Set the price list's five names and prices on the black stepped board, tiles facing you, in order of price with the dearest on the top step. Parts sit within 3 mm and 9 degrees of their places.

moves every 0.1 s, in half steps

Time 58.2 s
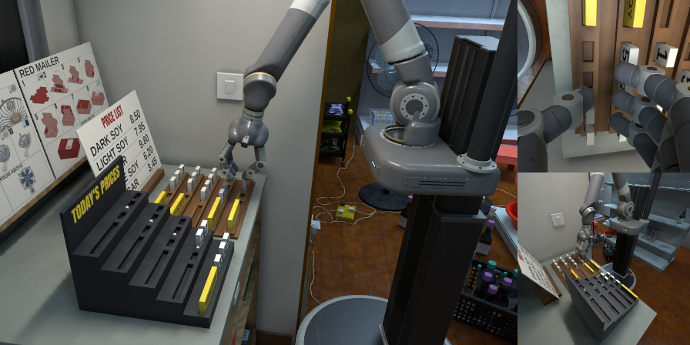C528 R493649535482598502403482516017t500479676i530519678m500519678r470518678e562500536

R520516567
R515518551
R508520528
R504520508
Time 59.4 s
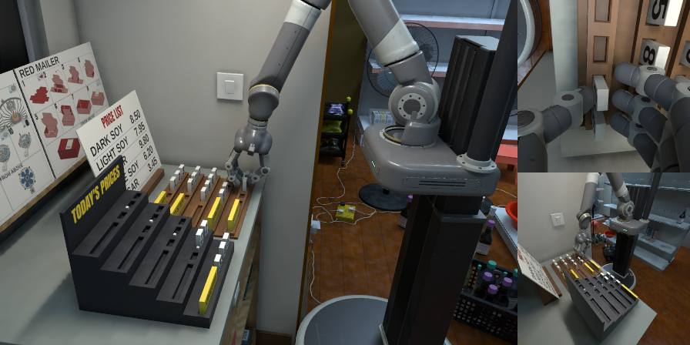C528 R496661547483599502402483513017t500479676i530519678m500519678r470518678e555506542

hold
hold
hold
Rt500505500i500495500m500496500r500496500
hold
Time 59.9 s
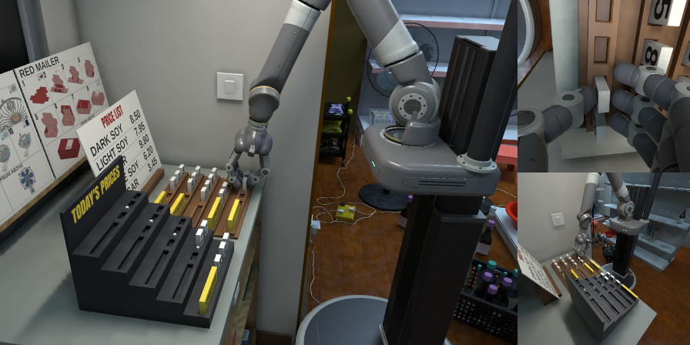C528 R496661547483598503402483513013t500481676i530517678m500518678r470517678e555506542

Rt500504500m500496500r500496500
Rt500502499i500499500m500499500r500499500
Rt500502499
Rt500504499i500499500m500498500r500499500
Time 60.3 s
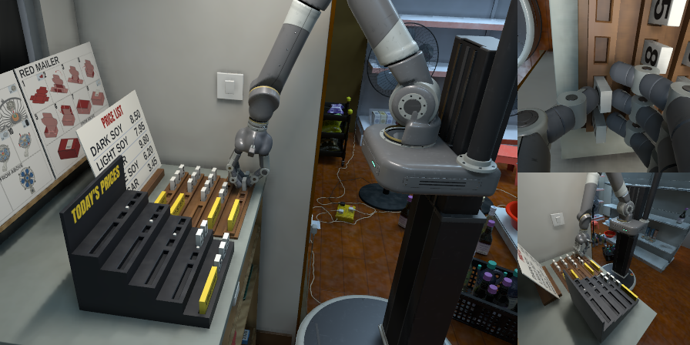C528 R496661547483598503402483513010t500483676i530515678m500517678r470515678e555506542

R500496500t500503499m500498499
R500490500m500497499
R500478500
R500468500
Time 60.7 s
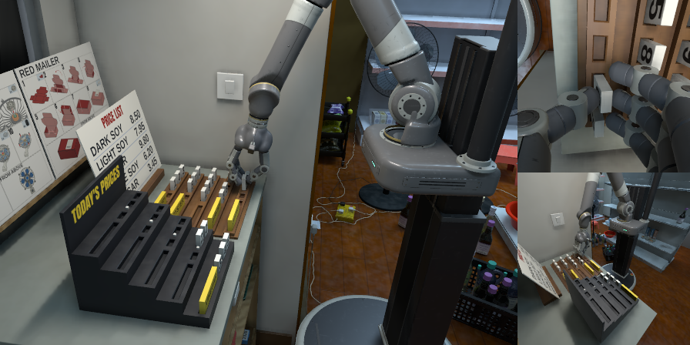C528 R496658547483598503402482513009t500484676i530514678m500517678r470514678e557505542

R497462488
R490460463
R483462439
R480464423502500500500
